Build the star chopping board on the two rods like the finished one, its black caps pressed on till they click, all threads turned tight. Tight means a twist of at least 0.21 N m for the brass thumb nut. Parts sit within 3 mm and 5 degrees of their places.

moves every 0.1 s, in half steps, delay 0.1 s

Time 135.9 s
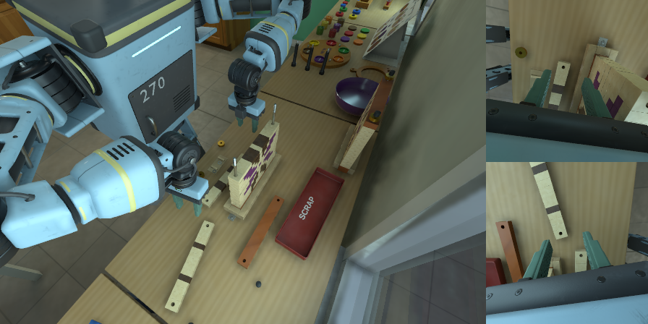C554 R463646310492598480407499536048e414563272 L502644388504600506584500446048e541564445

R494564414499494498500 L453554426e472536399
R494562414499494498500 L451554426502502499500
R495552428 L451552426
R496536450500496500500 L453552430
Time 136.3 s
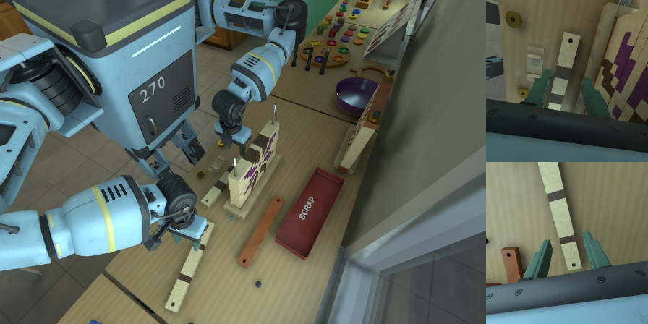C554 R461659292493598480405500532048e405569270 L491656371505600508583500445048e534573423

R501520472 L460544442500502500500
R501508488 L471530459
L485516476499500498500
hold
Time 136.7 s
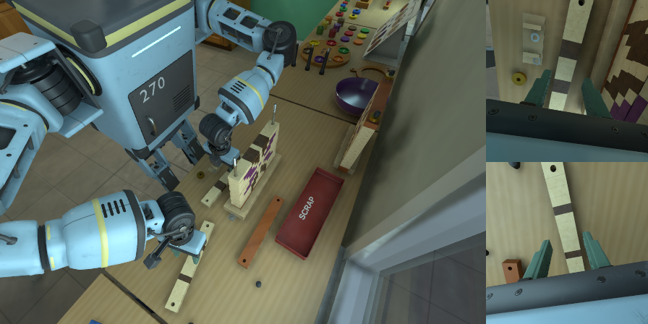C554 R461662288493598480405500531048e404570270 L485663362506600508583500444048e527579413

L499502498
R501500502
hold
hold
L501518502
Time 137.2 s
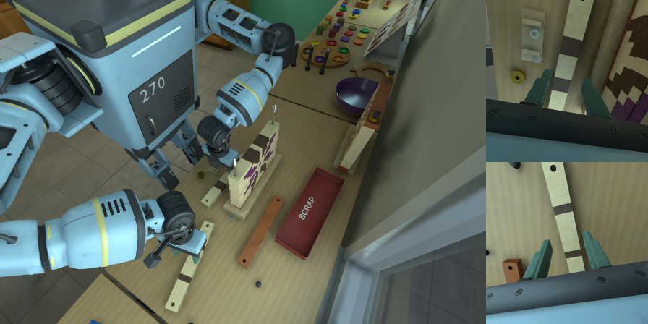C554 R461662288493598480405500531048e404570270 L484663361506600508583500444048e527580412

L501538502
L498552501e489526492
L500556500500502500500
L500546500
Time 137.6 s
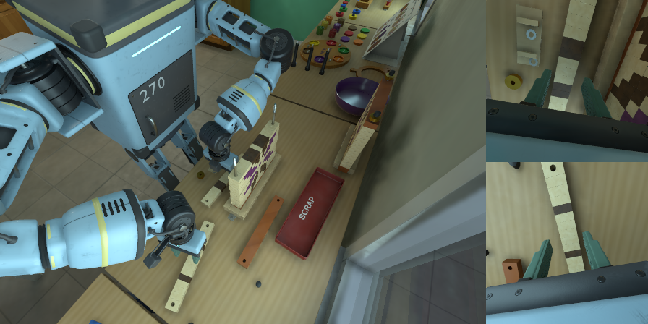C554 R461662288493598480405500531048e404570270 L484672362506600508583500444048e525585411

L500534500
L500526500
L500520500
L500510500
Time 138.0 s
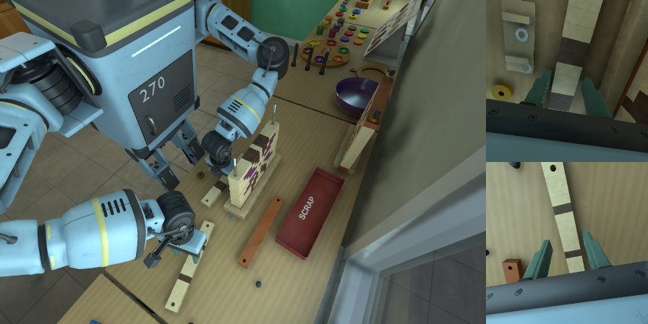C554 R461662288493598480405500531048e404570270 L484679362506600508582500443048e524589411

L500504500
hold
hold
L500500500500500500460
L500500500500500500460
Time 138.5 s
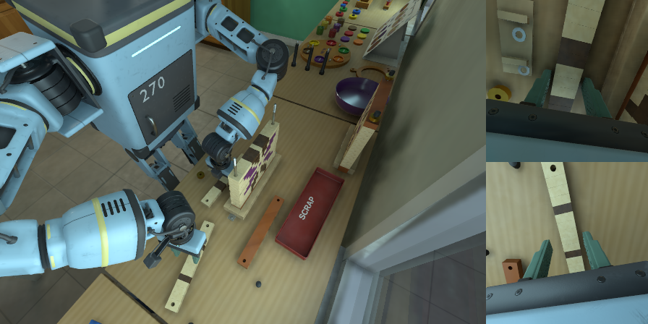C554 R461662288493598480405500531048e404570270 L484680362506600508582500443048e524590411

L500500500500500500460
L500500500500500500464
L500496500
L500474500
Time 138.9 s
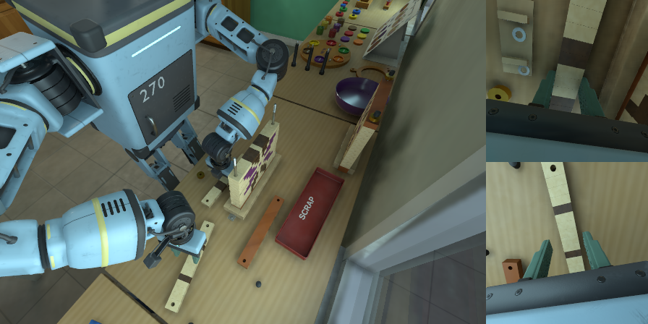C554 R461662288493598480405500531048e404570270 L484680362506600508582500443035e524590411

L500448500
L500420500e515448503
L500402500e516436505
L500392500e515432508
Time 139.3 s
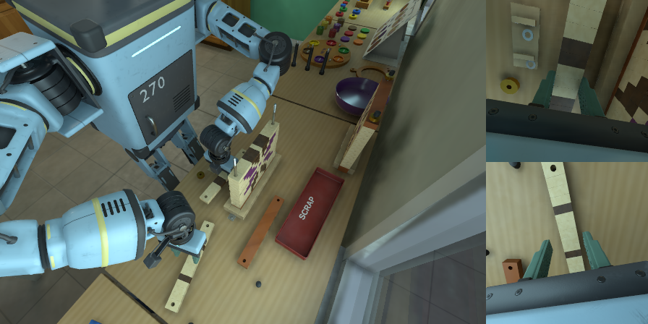C554 R461662288493598480405500531048e404570270 L484667362506600508583499444035e527579412

L498392501e512434509
L498394501e508438511
L503394501e507438512
L510392501e507438517
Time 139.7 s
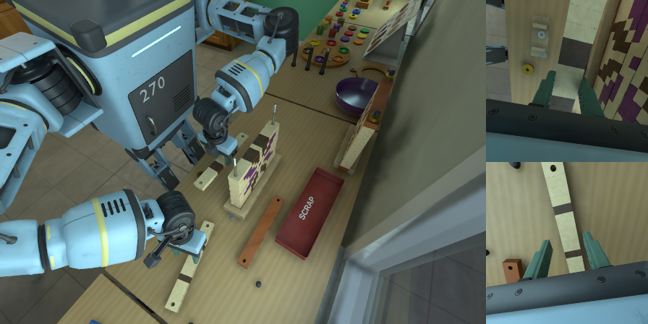C554 R461662288493598480405500531048e404570270 L484643362506600508583499444035e529565415

L518396504e508442523
L534398504500498500500e511444533
L547404506e512452539
L557412508500498500500e513458541
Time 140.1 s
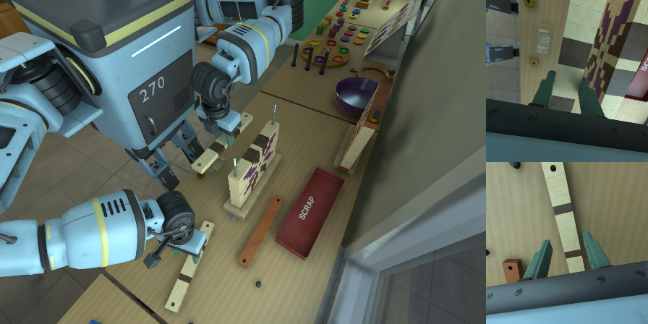C554 R461662288493598480405500531048e404570270 L490620362506600508583500444035e532553422

L566416508500496500500e512460543
L575430509e512470543
L583438510500496500500
L590468510
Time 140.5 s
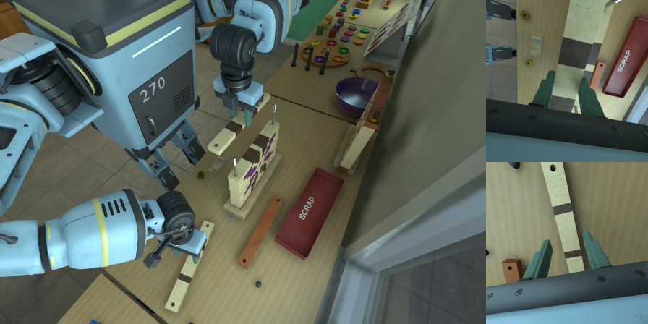C554 R461662288493598480405500531048e404570270 L505603364505600508584500446035e534546432

L593494511502496499500
L571510509502496499500
L546512505
L520508503
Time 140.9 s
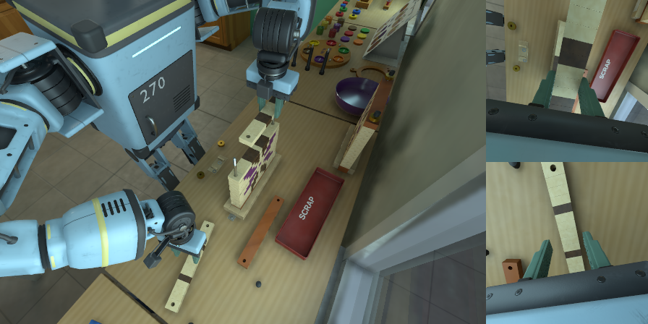C554 R462662288493598480405500531048e404570270 L523602367505599509586501449035e537549437

L504504500
hold
hold
L464504476
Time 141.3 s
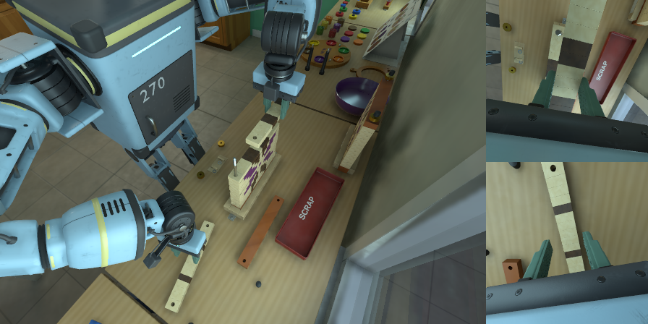C554 R461662288493598480405500531048e404570270 L524602367505599509586500449035e537549437

L431510453e477494442
L431510453
L453506468
L480508488
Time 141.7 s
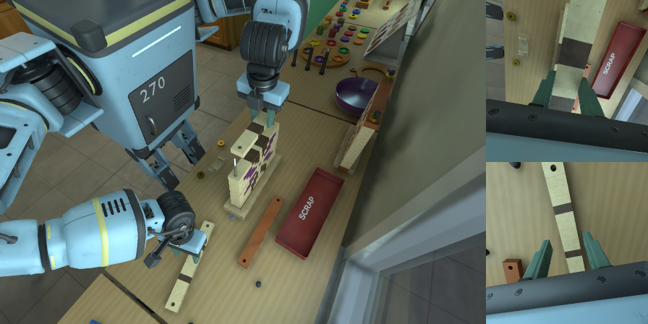C554 R461662288493598480405500531048e404570270 L512604358505599509586500448035e533548426

L500510500
L504512503
L501512502
L500510500500496500500
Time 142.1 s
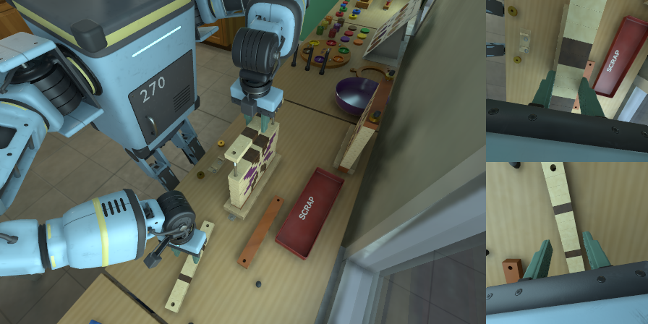C554 R462662288493598480405500531048e404570270 L511607358505600509586500449035e533550426

L500506500500494500500
L500506500500504500500
L500508500500510500500
L500514500500504500500
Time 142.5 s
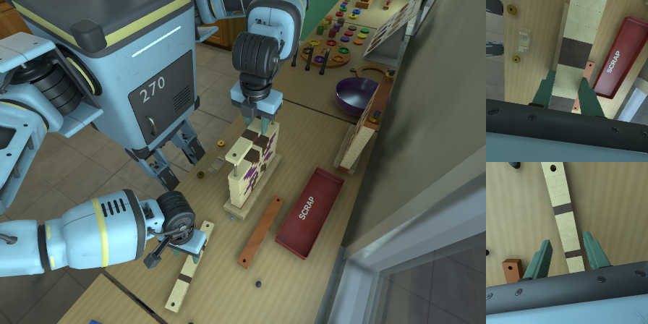C554 R461662288493598480405500531048e404570270 L511608358505600509585500448035e533551426

L500520500500498500500
L500524500500494500500
L500524500500492500500
L500518500
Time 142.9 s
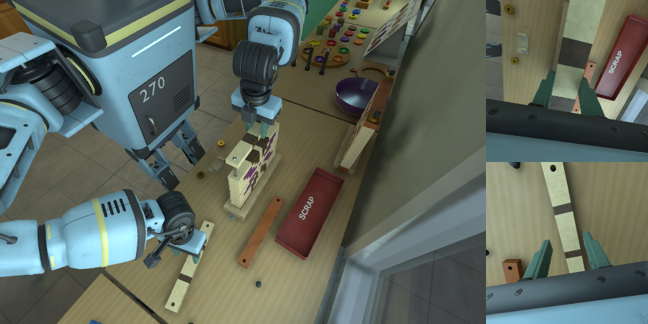C554 R461662288493598480405500531048e404570270 L511613358505600509586500450035e534554426

L500512500
L500506500500504500500
L500506500498510501500
Le501498502
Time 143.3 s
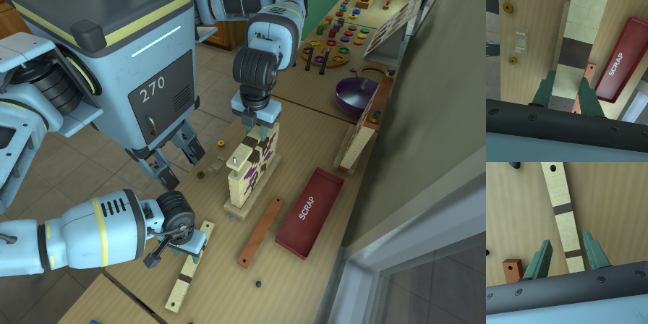C554 R461662288493598480405500531048e404570270 L511615358505599509586500449035e534555426

L500502500
L500506500500502500500
L500510500500498500500
hold
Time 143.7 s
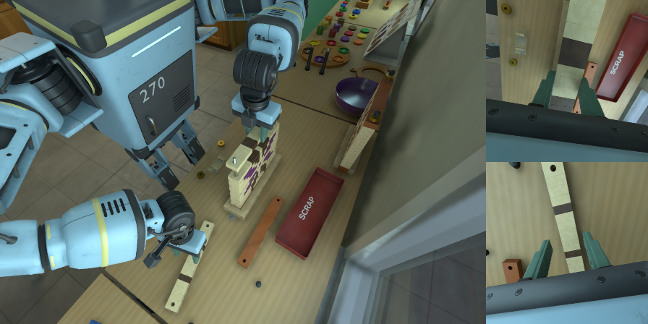C554 R461662288493598480405500531048e404570270 L511616358505600508585500448035e534555426

hold
hold
hold
R500520500 L500514500
R500540500 L500530500
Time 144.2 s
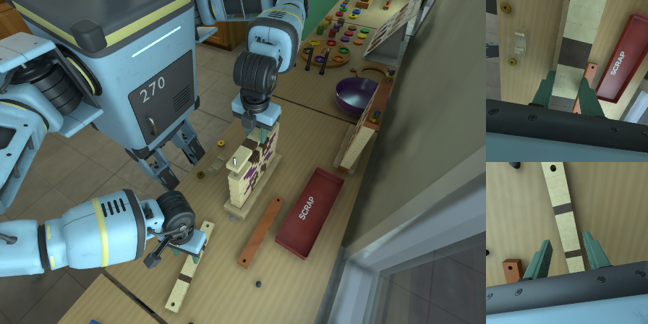C554 R462662288493598480405500531048e404571270 L511617358505600508586500449035e534555426

R500554500 L500544500
R499556498 L502546499
R500550500 L500536500
R500534500 L500520500
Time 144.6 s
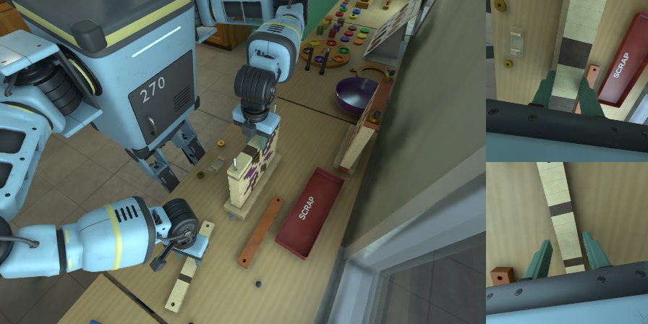C554 R461674288493598480405499531048e408577271 L511627358505600509586500449035e535561425

R500524500 L500508500
R500520500
R500512500
hold
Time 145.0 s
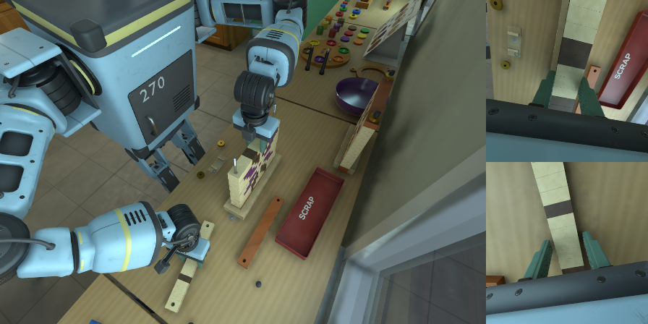C554 R461679288493598480405500531048e409579271 L511627358505600508586500449035e535561425

hold
R500500500500500500460 L500506500500500500511
R500500500500500500460
R500500500500500500460
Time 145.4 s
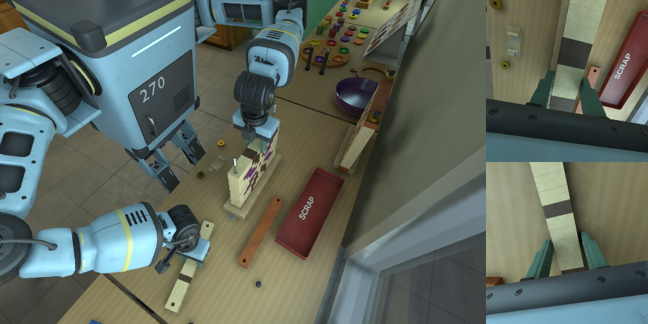C554 R461679288493598480405500531036e409579271 L511628358506599508586500449046e535561425

R502498499500500500490
R500496500500500500490 L500494500
R500476500500500500490 L500476500e498480501
R501450502 L503454505
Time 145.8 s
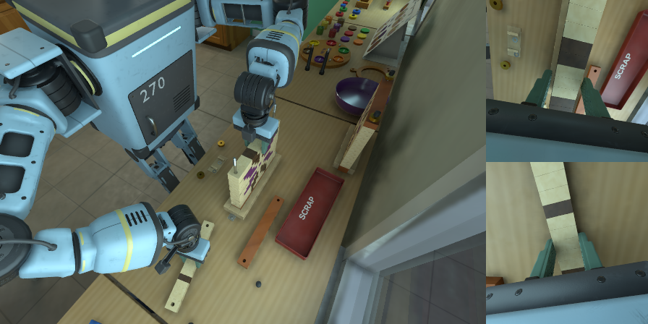C554 R461677288493598480405500531035e409578271 L511626358505600508586500449046e535560425

R503424510 L516442530
R504408520500502500500 L531444558
R510402535e497456499 L544454576498500501500
R512406548500504500500e513456502 L548466583499500503500
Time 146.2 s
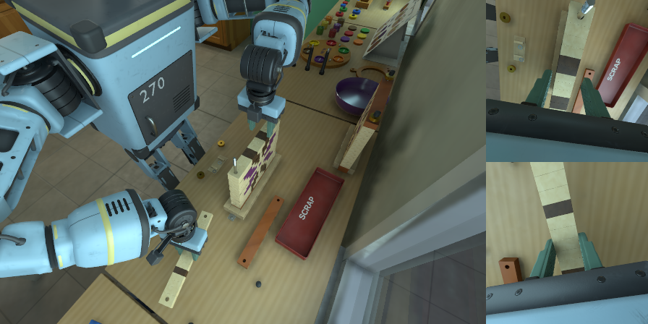C554 R462658292494598480405500532035e405570270 L517614369505600508586499449046e538554438

R515410553501504502500 L550470584499500503500
R515410553501504502500 L550470584498500501500e510488599
R513408554500504500500 L551470586e503486598
R512410552500504500500 L548472585498500501500e499494598
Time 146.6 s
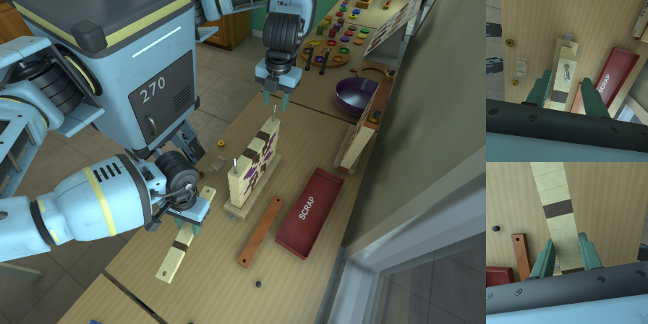C554 R466638304493598480406501535035e410560271 L529608387504600506586499449046e541551460

R512412552501504502500 L548474588e494500599
R516410555501504502500 L546472589498500501500e487502598
R522412557500506500500 L541476592e482506596
R531418556500506500500 L535478595499500503500e476508595
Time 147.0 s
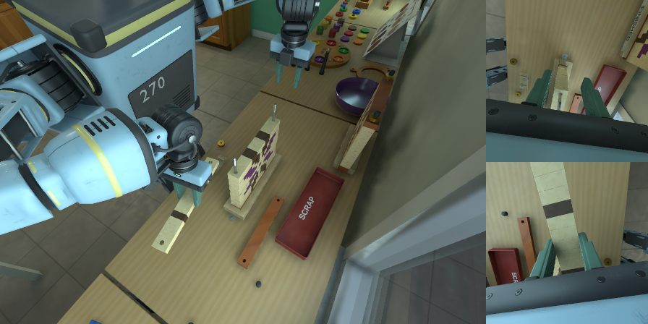C554 R469618316492598480408501539035e417550275 L539602407503600504586499449046e539552482

R543426559501506502500 L529482596499500503500e470514596
R556436561503506501500 L524484599498500501500e463516595
R569448560502506499500 L519488601496500502500
R577466558500508500500 L512496603
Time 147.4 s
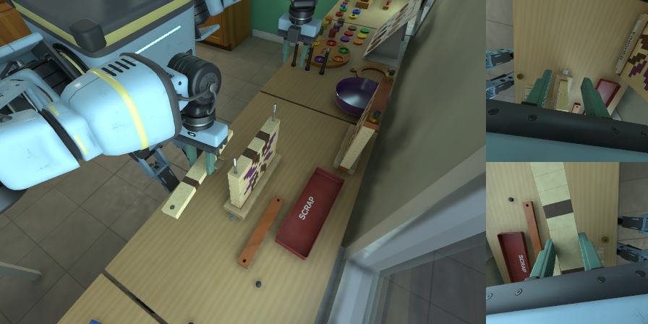C554 R481604329491598481410500543035e432541283 L544599429501600502586500449046e531556503

R586478554500508500500 L506494599496500502500
R591490551500506500500e580494564 L502498592
R591498546499506498500e573500563 L499500569498498501500
R586502542501506497500e563502561 L499500544
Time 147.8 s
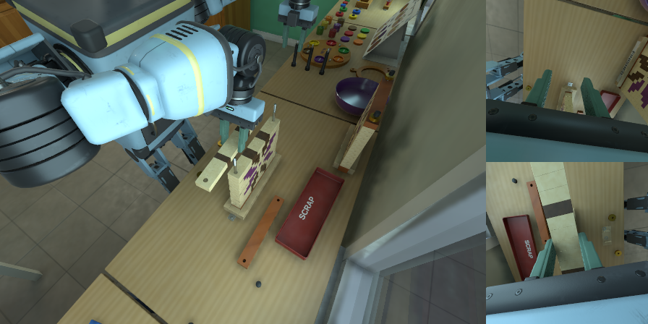C554 R500601341489598481412500548035e450540297 L545598448500600500586500449046e519562519

R566504530502504499500e546508548 L500500521500500500500
R543502516499504498500
R519502506499502498500
hold
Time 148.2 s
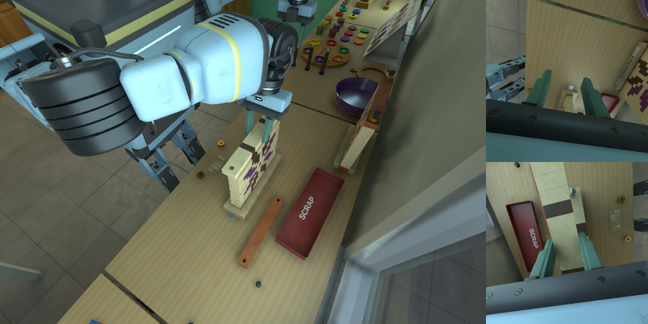C554 R510602346489598482414500550035e457541305 L545598451500600500586500449046e517562521

R500500500
hold
R501502506
R501504536
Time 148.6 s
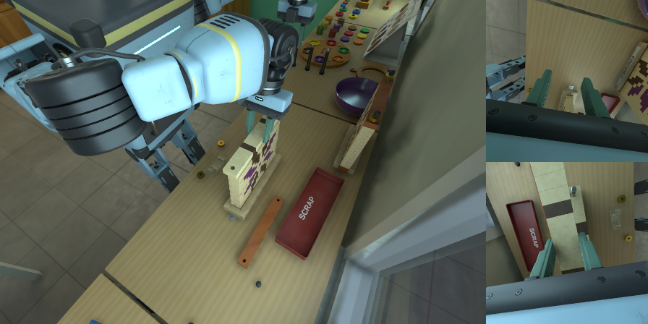C554 R510602346490598482414500550035e457541305 L545598451500600500586500449046e518562521

R500508566
R500508566
R499506548
R500508521
